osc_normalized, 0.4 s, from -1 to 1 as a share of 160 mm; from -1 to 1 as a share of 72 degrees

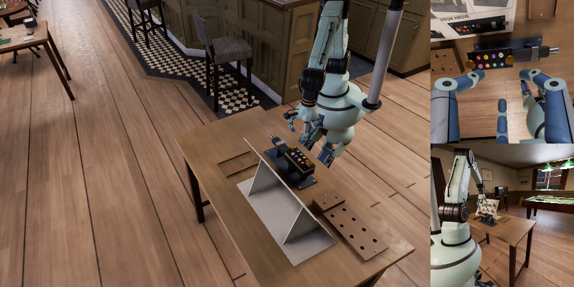R 402 266 219, 1 0 -100, -63 -78 -1, 70, tips 0 -43 146, 37 21 147, -37 22 146. Base. Camera 1092 913 1003, -30 -68 -67, -88 47 -8

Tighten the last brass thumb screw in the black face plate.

[-0.129, 0.154, 0.195, 0.000, 0.000, 0.000, 0.01, 0.000, 0.000, 0.000, 0.000, 0.000, 0.000, 0.000, 0.000, 0.000, 0.000, 0.000, 0.000]
